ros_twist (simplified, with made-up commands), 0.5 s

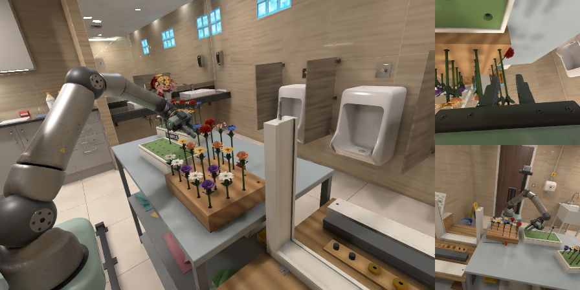R 609 204 295, 35 -74 -57, 93 36 11, 29. Base. Camera 195 -581 566, 52 78 -35, 81 -58 -10

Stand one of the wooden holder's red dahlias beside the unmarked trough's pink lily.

twist: {linear: {x: 0.038, y: -0.069, z: -0.061}, angular: {x: 0.13, y: 0.15, z: -0.68}}
gripper: {position: 0.029}
cmd_vel: {linear: {x: 0.000, y: 0.000}, angular: {z: 0.000}}
